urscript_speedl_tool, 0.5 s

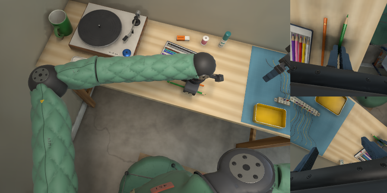R 449 601 286, 0 100 0, -88 0 -48, 110. L 187 804 299, 0 100 0, -36 0 -93, 7. Camera 833, 0 95 31, 100 0 0

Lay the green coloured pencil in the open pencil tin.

speedl(in_tool([0.000, 0.000, 0.000, 0.00, 0.00, 0.00]), a=5) # right
rq_move(0) # right
speedl(in_tool([-0.091, -0.183, -0.045, 0.00, 0.00, 0.11]), a=5) # left
rq_move(255) # left
